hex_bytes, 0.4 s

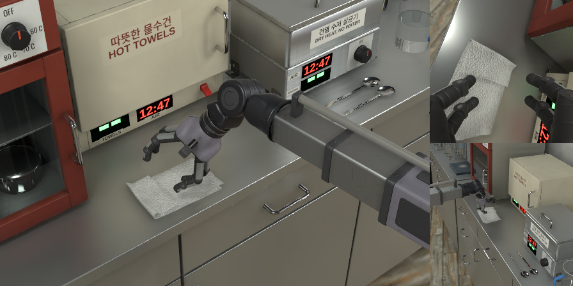R -106 990 1098, -61 79 9, -70 -58 42, 71, tips 18 -44 147, 18 44 147, -18 43 147, -18 -43 146. Camera 1908, -1 64 76, 100 1 0

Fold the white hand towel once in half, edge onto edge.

70279B7B878F6BAF3C6E6800800800800800800800800800800800800
